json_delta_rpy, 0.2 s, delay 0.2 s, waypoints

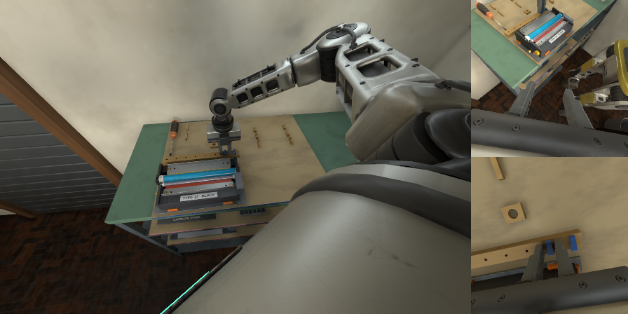R 439 -257 43, 0 0 -100, -51 -86 0, 20. L 340 237 235, 0 -70 -71, -100 -1 0, 48. Base. Head -38 51. Camera 100 -46 500, 50 -38 -78, -61 -79 0

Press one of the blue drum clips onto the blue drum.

{"right": {"position": {"x": -0.1, "y": 0.2, "z": -0.8}, "rotation": {"roll": 0.0, "pitch": 0.0, "yaw": 0.2}, "grip": 0.00}, "left": {"position": {"x": 0.6, "y": 0.4, "z": 0.0}}, "base": {"forward": 0.0, "left": -0.1, "turn_left": 0.0}, "head": {"pan": 0.5, "tilt": -0.1}}
